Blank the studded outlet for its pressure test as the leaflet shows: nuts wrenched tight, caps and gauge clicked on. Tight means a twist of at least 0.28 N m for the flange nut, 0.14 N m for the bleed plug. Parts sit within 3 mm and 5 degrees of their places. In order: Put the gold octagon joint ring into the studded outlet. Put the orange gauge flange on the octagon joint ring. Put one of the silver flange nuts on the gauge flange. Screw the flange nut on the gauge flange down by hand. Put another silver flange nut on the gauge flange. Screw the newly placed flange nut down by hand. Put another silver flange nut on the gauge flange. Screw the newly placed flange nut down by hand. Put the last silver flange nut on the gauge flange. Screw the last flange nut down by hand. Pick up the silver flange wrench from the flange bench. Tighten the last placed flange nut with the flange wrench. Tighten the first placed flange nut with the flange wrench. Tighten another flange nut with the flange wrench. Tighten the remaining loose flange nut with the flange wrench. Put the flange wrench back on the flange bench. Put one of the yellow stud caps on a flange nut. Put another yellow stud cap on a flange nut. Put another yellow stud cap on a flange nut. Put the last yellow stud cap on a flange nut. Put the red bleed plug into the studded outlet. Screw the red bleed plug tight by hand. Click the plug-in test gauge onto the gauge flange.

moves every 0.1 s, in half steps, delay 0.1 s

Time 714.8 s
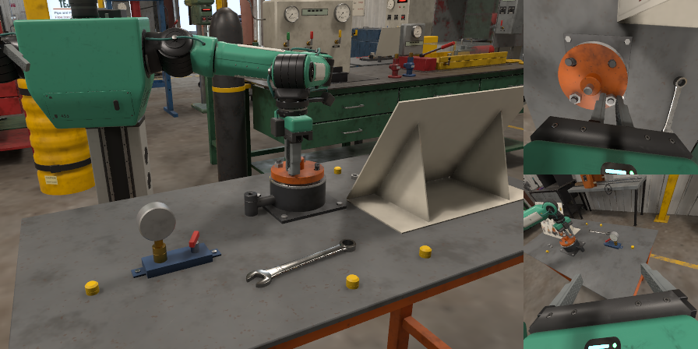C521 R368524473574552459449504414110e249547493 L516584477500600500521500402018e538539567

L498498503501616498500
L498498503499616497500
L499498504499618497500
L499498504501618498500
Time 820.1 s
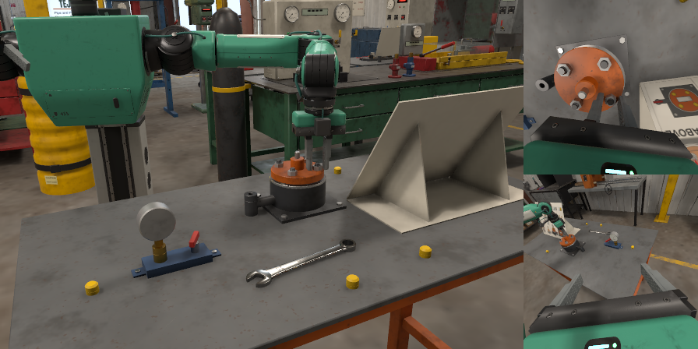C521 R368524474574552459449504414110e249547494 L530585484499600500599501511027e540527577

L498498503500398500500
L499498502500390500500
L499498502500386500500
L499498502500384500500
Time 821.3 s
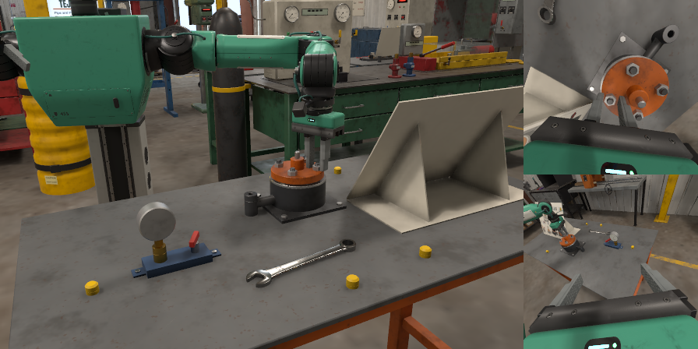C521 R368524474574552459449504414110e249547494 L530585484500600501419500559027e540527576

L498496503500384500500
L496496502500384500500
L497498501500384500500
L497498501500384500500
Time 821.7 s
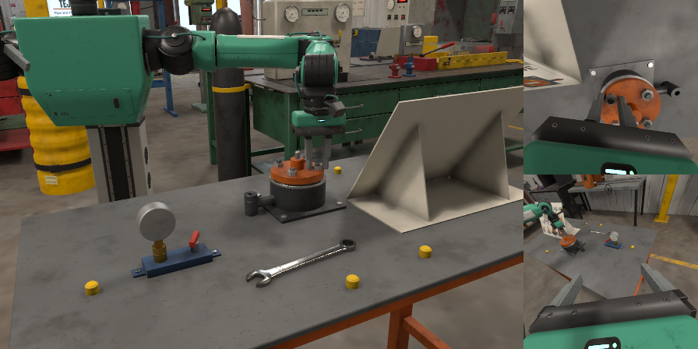C521 R368524474574552459449504414110e249547494 L530585484500600501402500478027e540527577

L498498503500384500500
L498498503500384500500
L499496502499384502500
L497496501499384502500
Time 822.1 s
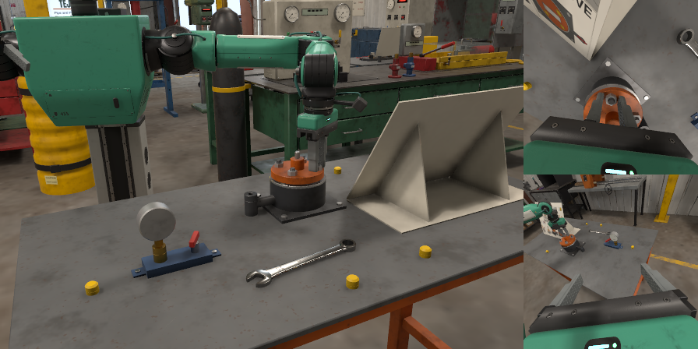C521 R368524474574552459449504414110e249547494 L530585484499600500453500412027e540527577

L499498502500384500500
L498498503500388500500
L498496503500414500500
L499496502500442500486
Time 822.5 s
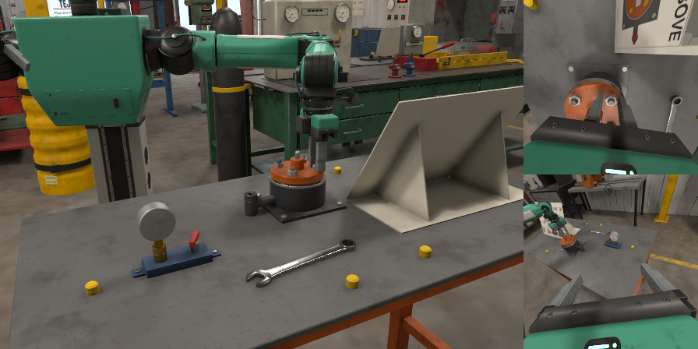C521 R368524474574552459449504414110e249547494 L530585484499600500535500406027e540527577

L497498501500470500500
hold
hold
L496498502500506500500
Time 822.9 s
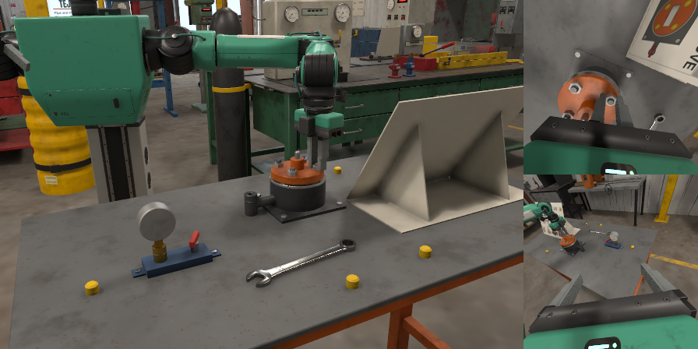C521 R368524474574552459449504414110e249547494 L530585484500600500559500419018e540527577

L496498502500536500500
L496498502500570500500
L496498502500594500500
L496498502500606500500
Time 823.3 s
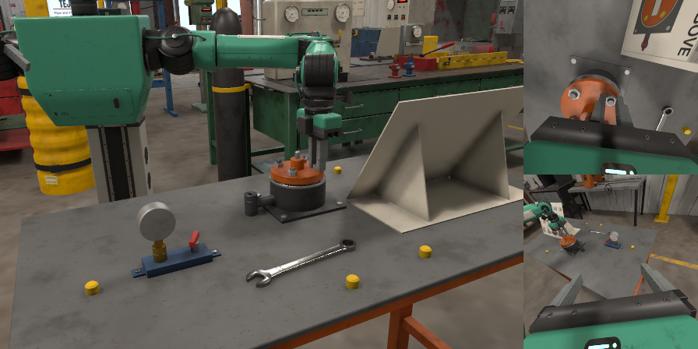C521 R368524474574552459449504414110e249547494 L530585484499600500537500407018e540527577

L496498502501610498500
L497498505501610498500
L497498505500610500500
L497498505500610500500
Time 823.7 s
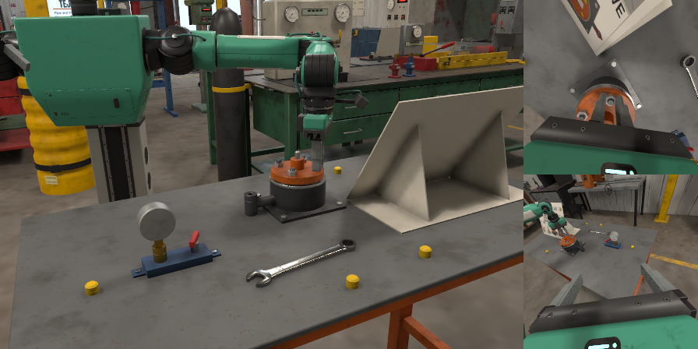C521 R368524474574552459449504414110e249547494 L530585484499600500460500408018e540528576

L497498505500610500500
L497498505501610498500
L498498503499610497500
L498498503498612499500
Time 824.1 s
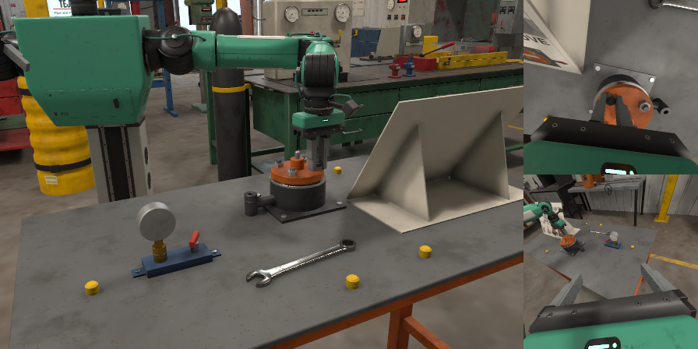C521 R368525473574552459449504414110e249547494 L530585484500600501407500464018e540528576

L498498503500612500500
L498498503501610498500
L498498503501610498500
L498498503501610498500
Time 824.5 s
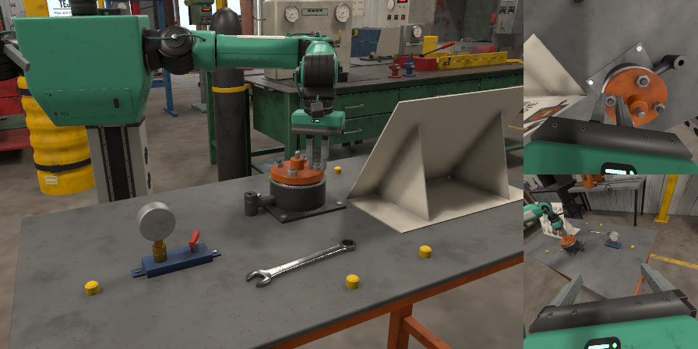C521 R368524474574552459449504414110e249547494 L530585484500600500410500543018e540528577

L498498503499608497500
L498498503499608497500
L498498503499608497500
L498498503501604498500
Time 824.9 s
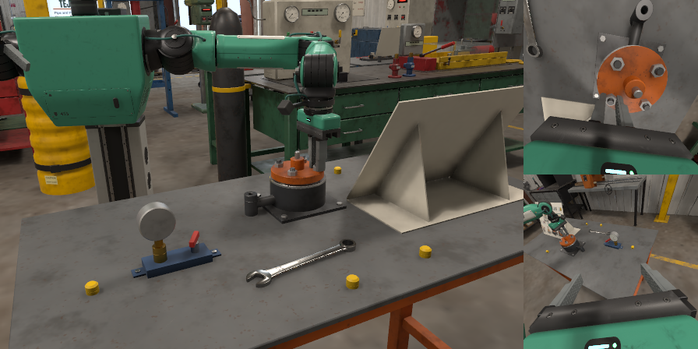C521 R368524474574552459449504414110e249547494 L530585484500600500470500595018e540528577

L498498503500582500500
L498498503500556500500
L498498503500528500500
hold
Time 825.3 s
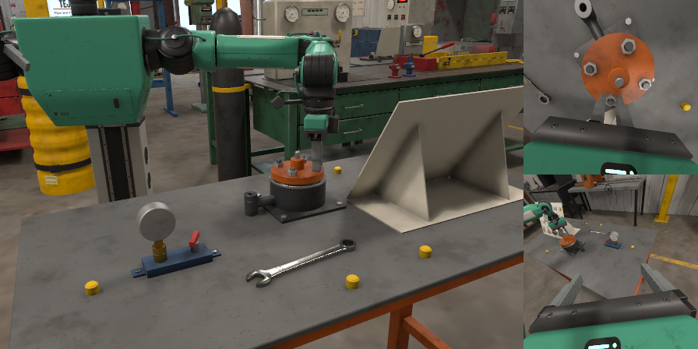C521 R368524474574552459449504414110e249547494 L530585484500600500529500596018e540528577

hold
L498498503500508500500
L498498503500514500500
L498498503500516500500
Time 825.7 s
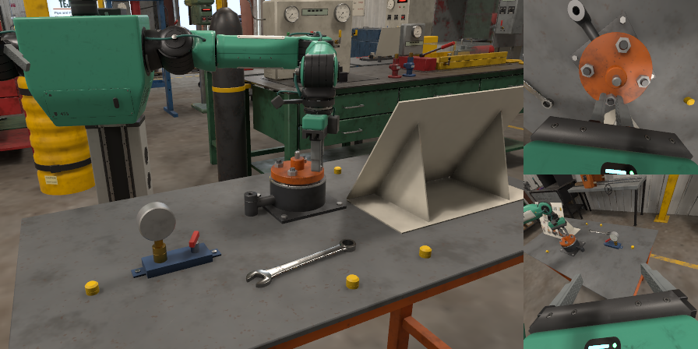C521 R368524474574552459449504414110e249547494 L530585484500600500534500594018e540528577

L498498503500518500500
L498498503500520500500
L498498503500520500500
L498498503500514500500
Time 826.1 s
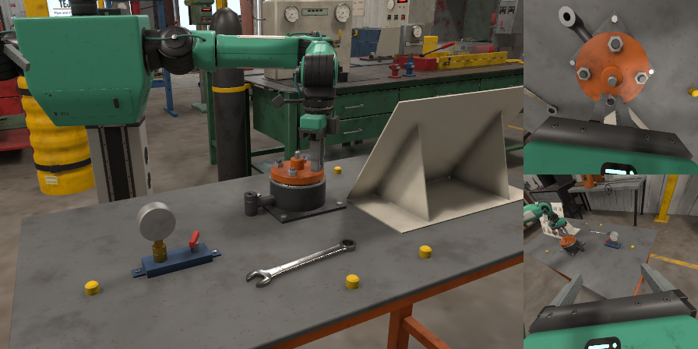C521 R368524474574552459449504414110e249547494 L530585484500600500546500589018e540528577

L498498503500496500500
hold
hold
hold
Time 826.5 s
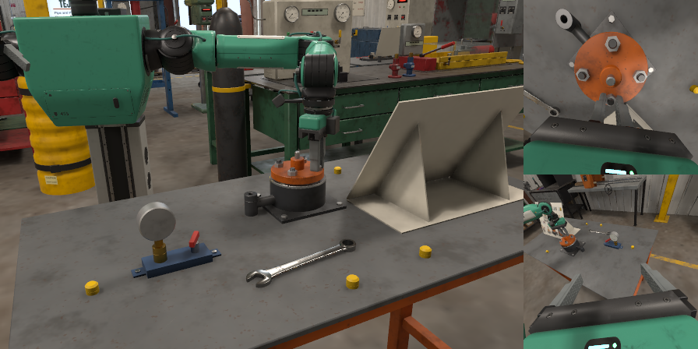C521 R368524474574552459449504414110e249547494 L530585484500600500548500588018e540528577

hold
L499498502500498500511
hold
hold
hold
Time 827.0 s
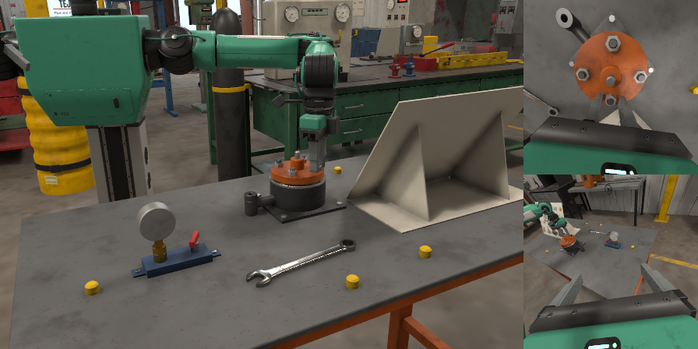C521 R368524474574552459449504414110e249547494 L530586484499600500547500588029e540528577

L496490502
L496468502
L495450497500498500500
L493446478500492500500
L486456452500486500500
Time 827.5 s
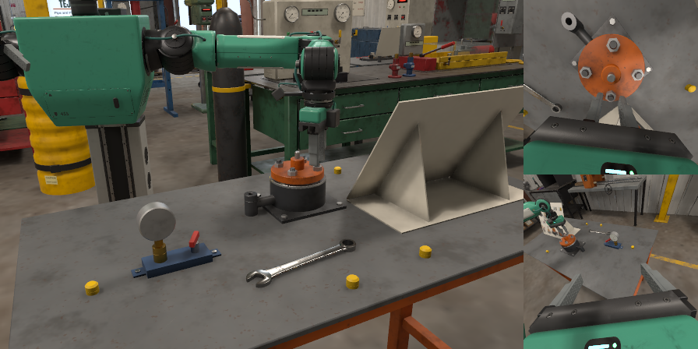C521 R368524474574552459449504414110e249547494 L530582484499600500547500588029e540528576

L477476419500478500500
L469492395500468500516
L465498383500448500500e462556363
L464500382501434498500e461516372
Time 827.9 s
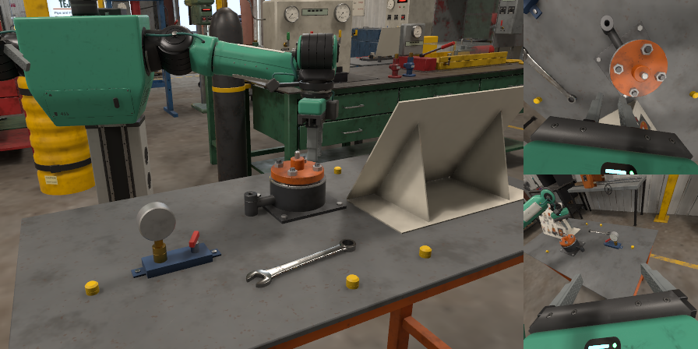C521 R368524474574553458449504414110e249547494 L526574467499600500532501595036e536542557

L466502383499430497500e456502379
L467510384498434499500
L468528387498442499500
L470544393498450499500
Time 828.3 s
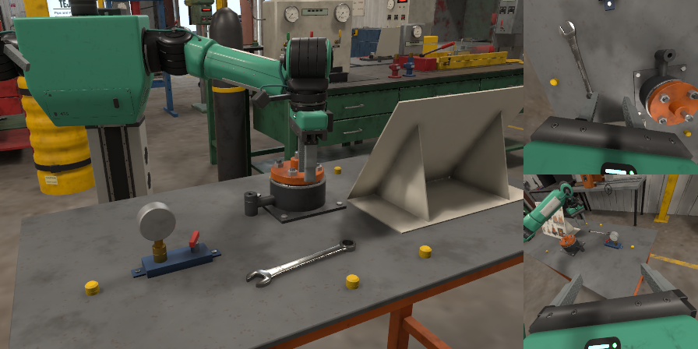C521 R368525474574552459449504414110e249547494 L520575445500600501489499599045e526545531

L473554407498462499500
L478552425498474499500
L485544447497484498500
L491528467497490498500
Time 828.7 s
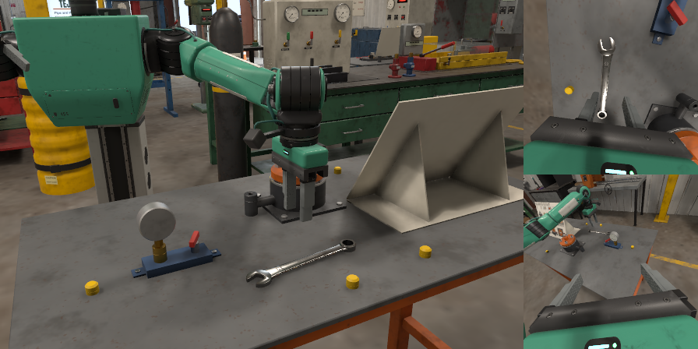C521 R368525473574552459449504414110e249547494 L513586421499600501456499590045e513548513

L496514488498494499500
hold
hold
hold
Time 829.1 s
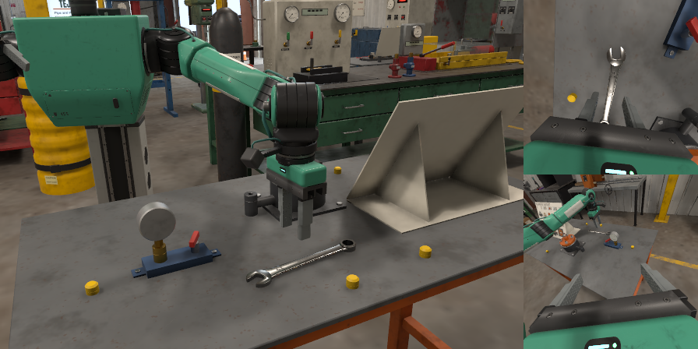C521 R368524474574552459449504414110e249547494 L512590417500600500451500587045e510549509

hold
hold
L501498503
hold
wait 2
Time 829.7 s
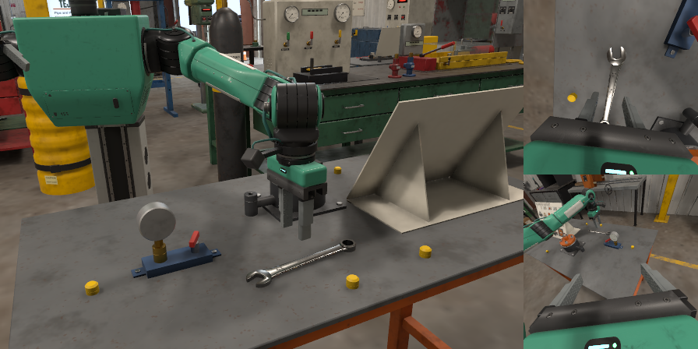C521 R368524474574552459449504414110e249547494 L512590417500600500451500587045e510549510

L498518503
L496540502
L496554502500502500500
L496552502
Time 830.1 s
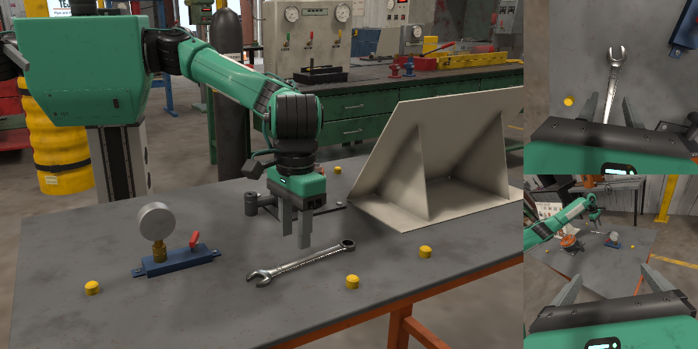C521 R368524474574552459449504414110e249547494 L512596417500600500452500587045e510551510

L498544503
L498532503
L498524503
L499516502
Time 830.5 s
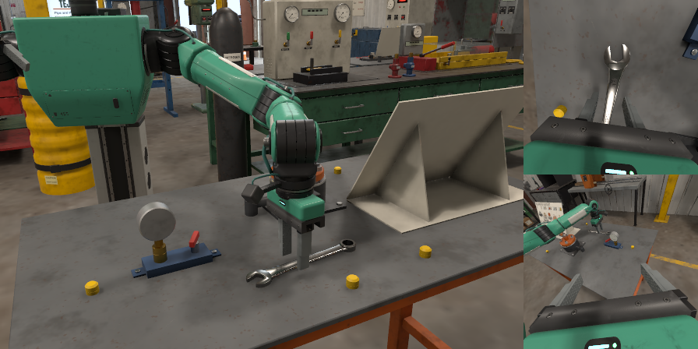C521 R368524474574552459449504414110e249547494 L512605417500600500452500588045e509554511

L499512502
L499508502
hold
hold
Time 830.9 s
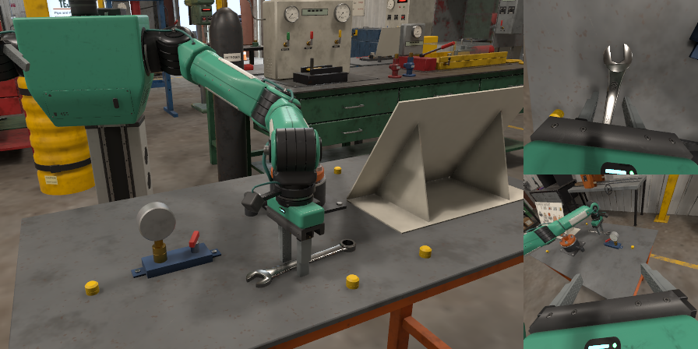C521 R368524474574552459449504414110e249547494 L512608417500600500452500588045e508556511

hold
L499500502
L499502502
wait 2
L499500502
L499498502498500499460
L499498502498500499460
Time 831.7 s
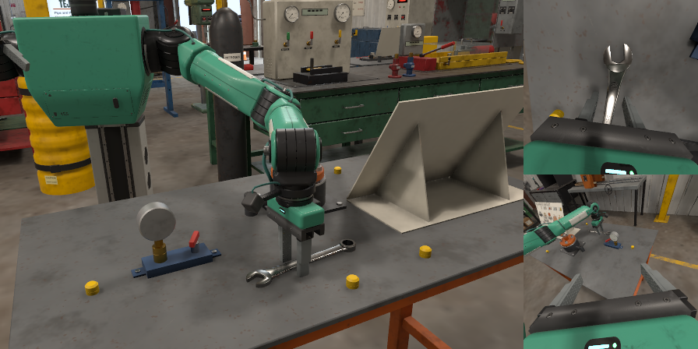C521 R368524474574552459449504414110e249547494 L512608417500600500452500588045e508555510

L499498502500500500463
hold
L498496503
L499478504
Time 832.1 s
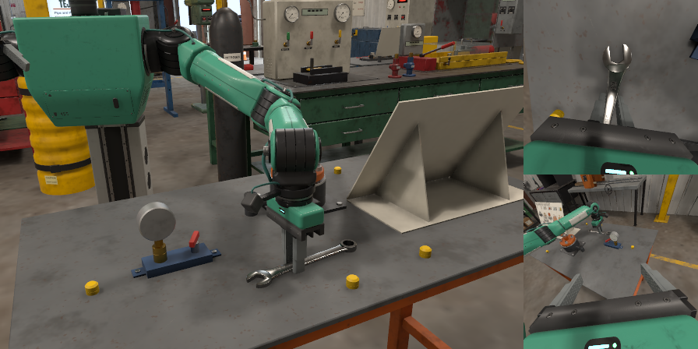C521 R368524474574552459449504414110e249547494 L512608417500600500452500588020e508555510

L499456504
L500432507
L501412510e507474500
L503392517500498500500e510468499
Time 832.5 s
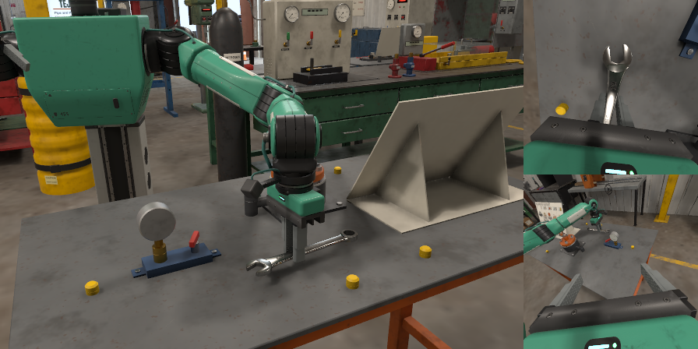C521 R368525473574552459449504414110e249547494 L512603417500600500452500588020e510553511

L505382528
L515392556500498500500
L527408586500496500500e560460565
L534436607499486502500e575454593
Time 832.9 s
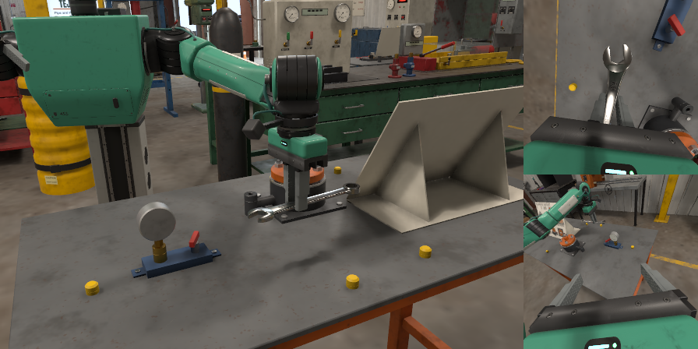C521 R367525473574552459449504414110e249547494 L514578424500600500451501587020e516546515

L538458619501476503500e569464605
L539476625502472501500
L538486627502474501500
L538492627502476501500
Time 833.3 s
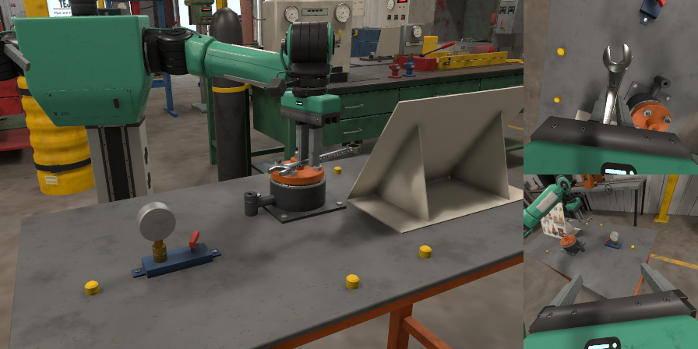C521 R368524474574552459449504414110e249547494 L522568448500600499439501579020e531539538

L538496627502476501500
L538500627502476501500
L538502627502476501500
L539506625500474500500
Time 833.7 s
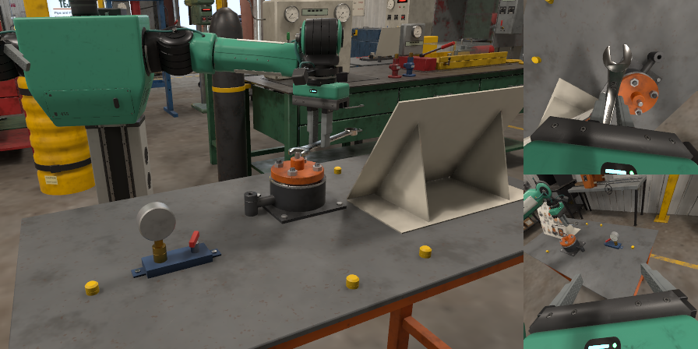C521 R368524474574552459449504414110e249547494 L530568474500600500426500567020e539531566

L537512624500476500500
L533528612500484500500
L527542593500492500500
L518550560
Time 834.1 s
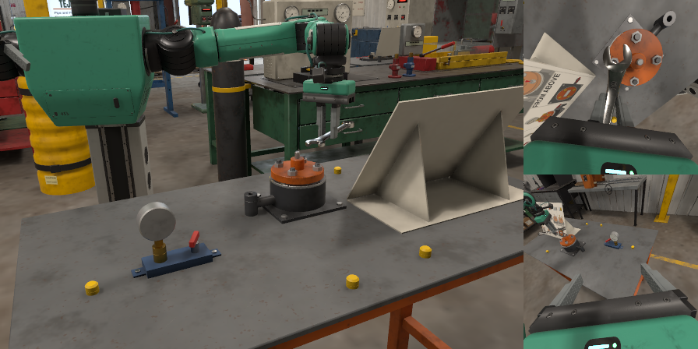C521 R368524474574552459449504414110e249547494 L539571499500600499416501555020e538513593

L509548530
L502542511
L499530504
L498516503
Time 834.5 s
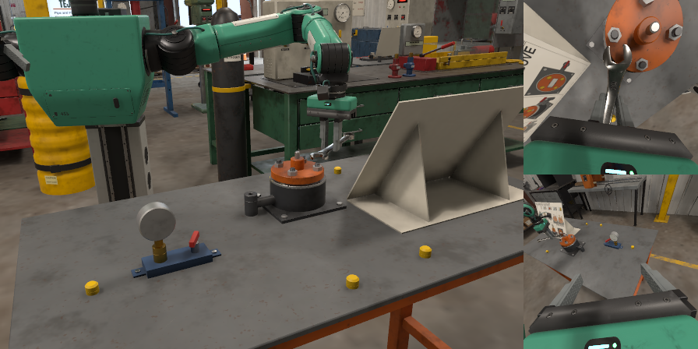C521 R368524474574552459449504414110e249547494 L541581508500600499416500554020e536508599

L497502501500498500500
hold
hold
hold
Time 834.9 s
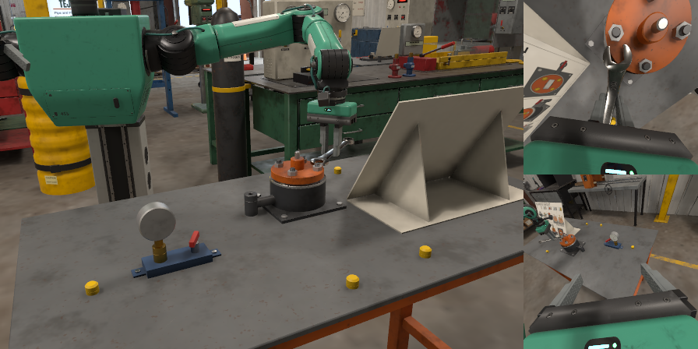C521 R368524474574552459449504414110e249547494 L542585508500600500415500553020e536508599

L498496503
L497498501
L493500496501502498500
L493500493
hold
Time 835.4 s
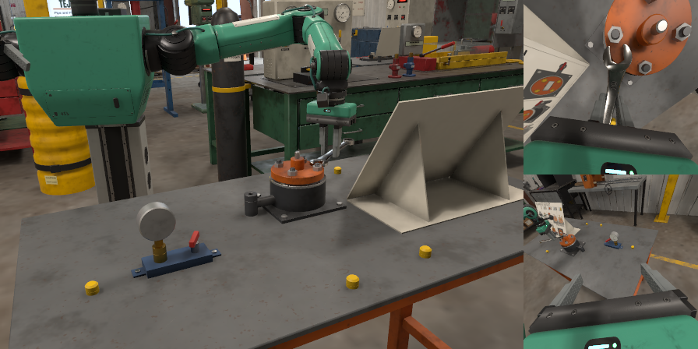C521 R368524474574552459449504414110e249547494 L541585507500600500415500553020e536509598

L498496499
L497496498
L494496498500498500500
L491496503500494500500
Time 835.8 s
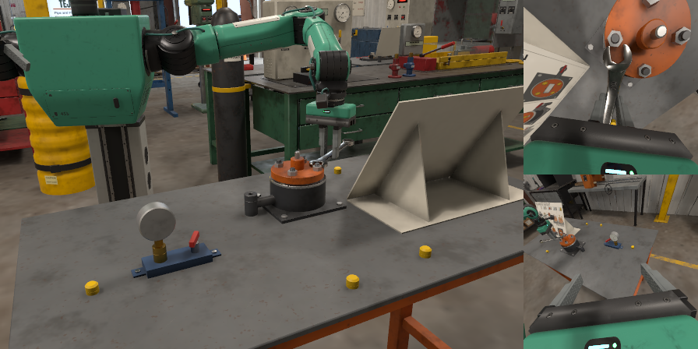C521 R368524474574552459449504414110e249547494 L541585506500600500416500553020e537509597

L487496505500490500500
L482496505500486500500
L479496505500482500500
L478496504500480500500
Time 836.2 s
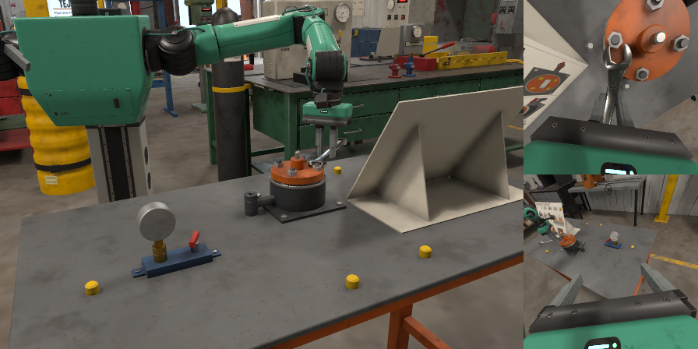C521 R368524474574552459449504414110e249547494 L539585506500600500412500547020e536509597

L479496505500482500500
L479496505499484502500
L482496502499486502500
L486496500501490503500
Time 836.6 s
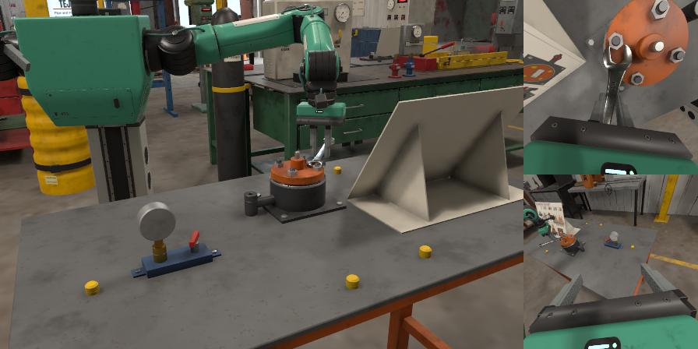C521 R368525473574552459449504414110e249547494 L535585507501600500405501531020e536508598

L489496498502494501500
L493496496500498500500
hold
hold
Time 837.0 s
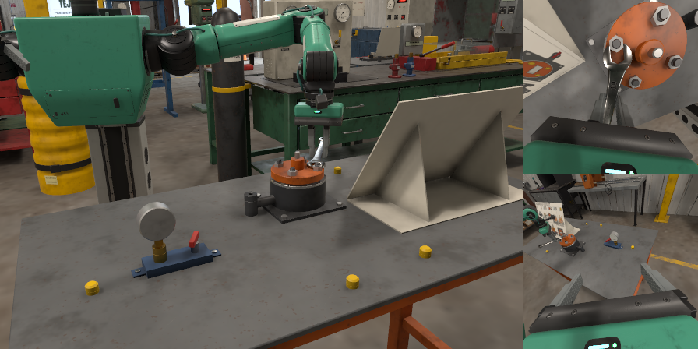C521 R368524474574552459449504414110e249547494 L534585506501600501403501526020e536509597

hold
L498496496
L497496491
L498496489
L498496489
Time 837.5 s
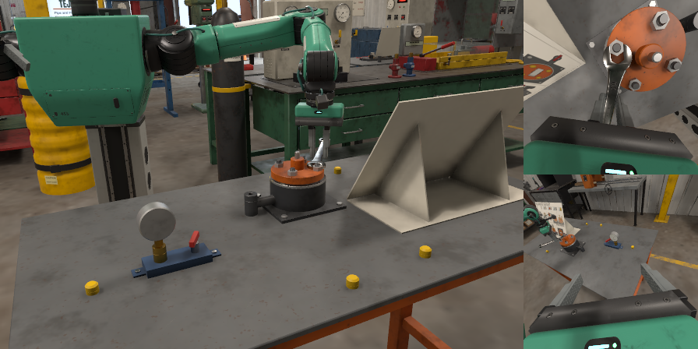C521 R368524474574552459449504414110e249547494 L534585505501600500403500526020e537510596

L497496491
L499496494500504500500
L505498496500514500500
L512498496500526500500
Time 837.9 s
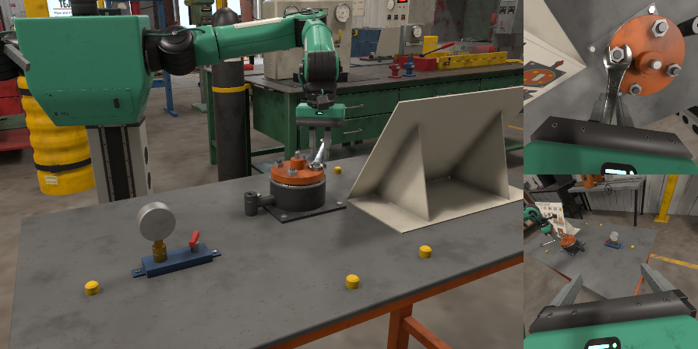C521 R368524474574552459449504414110e249547494 L535585503500600501404500528020e537511594

L518496495500536500500
L522496493500540500500
L521496490500542500500
L521496487501540498500
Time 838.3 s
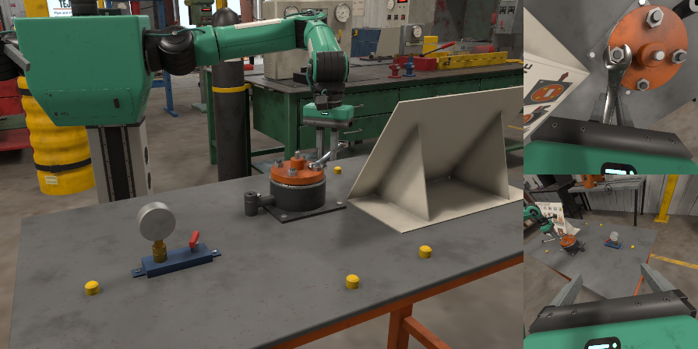C521 R368524474574552459449504414110e249547494 L539585501500600500414500551020e538512593

L519496486501540498500
L518496483500542500500
L517496482498542499500
L515496481499540497500
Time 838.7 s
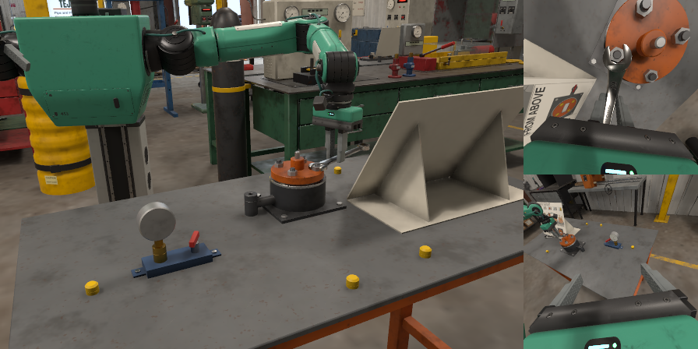C521 R368524474574552459449504414110e249547494 L544585498500600500432499574020e538515590

L513496480499540497500
L513496477498542499500
L511496476500542500500
L508496477498540499500
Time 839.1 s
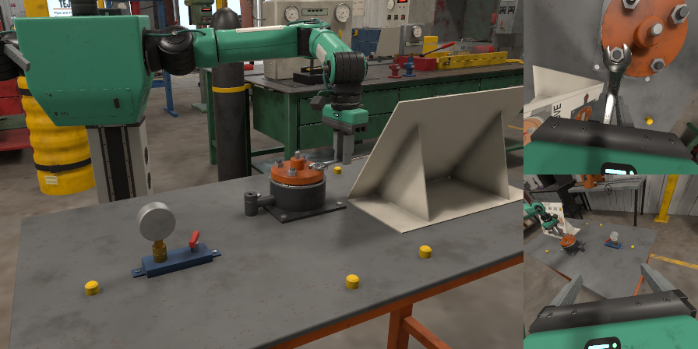C521 R368524474574552459449504414110e249547494 L547585494500600500453500588020e539518586

L505496482498532499500
L502496487498524499500
hold
hold
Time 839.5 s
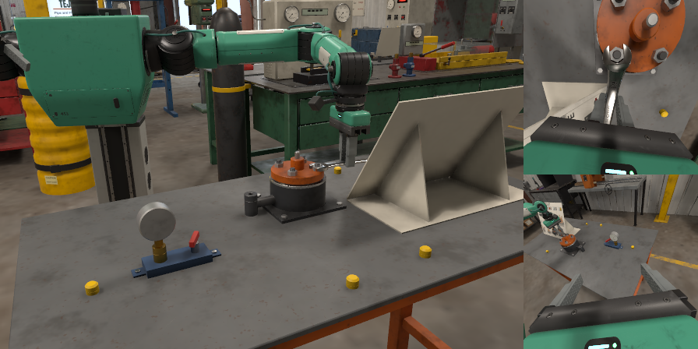C521 R368524474574552459449504414110e249547494 L549585490500600500474499597020e539522583

hold
L498496503498498499500
L499496509498494499500
L510496517500494500500
L522494522
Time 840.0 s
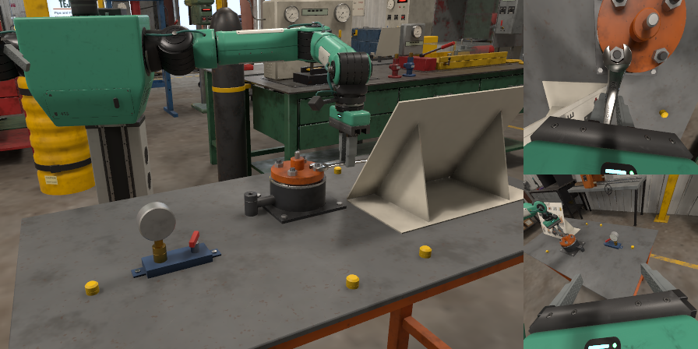C521 R368525473574552459449504414110e249547494 L549585490500600500472500596020e539521583

L523484520
L516470516
L504444515499494497500
L493422514499488497500
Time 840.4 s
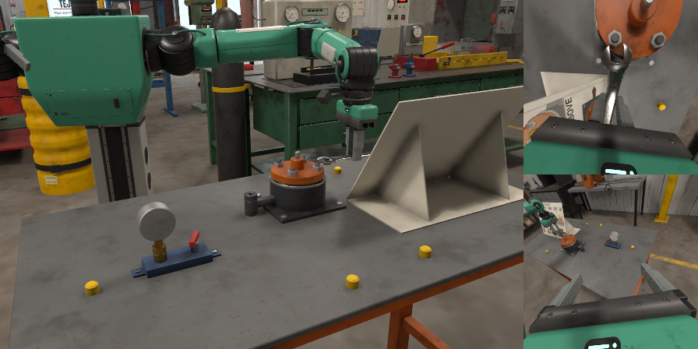C521 R368524474574552459449504414110e249547494 L553583494499600500471500596020e539519586

L481400518500482500500
L473396525500474500500e498494518
L469422532500454500500
L463460533499438502500
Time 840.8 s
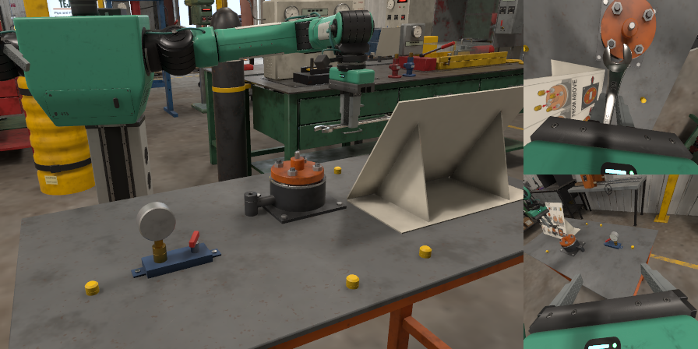C521 R368524474574552459449504414110e249547494 L550562498501600500455501589020e538515590

L463508533501434503500
L465544534500440500500
L471574529500456500500
L478584522500474500500
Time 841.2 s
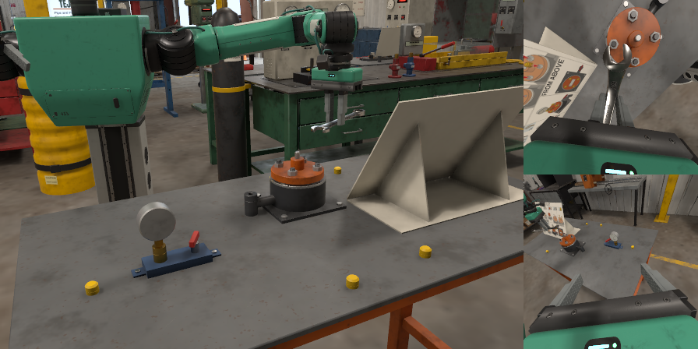C521 R368524474574552459449504414110e249547494 L543566505501600500420500560020e537510597

L486574514500486500500
L490552508500492500500
L495538504
L496528502
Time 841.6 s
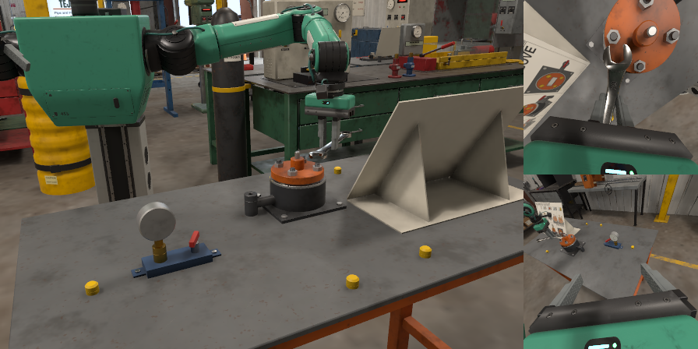C521 R368524474574552459449504414110e249547494 L540581507500600501414500551020e536508599

L498514503
hold
hold
hold
L497496501
